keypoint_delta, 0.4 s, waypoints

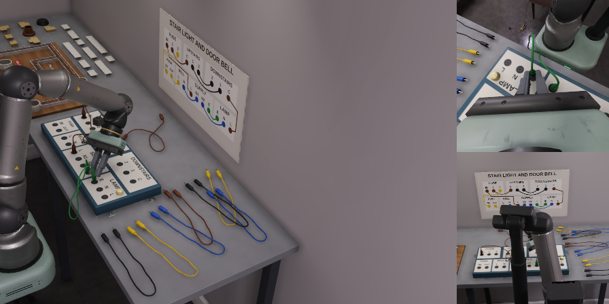R -320 1099 1344, -27 70 -66, -93 0 38, 12. Base. Camera 1168, 5 59 80, 100 -9 0

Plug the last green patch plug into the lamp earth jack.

R500519500490501505511501496
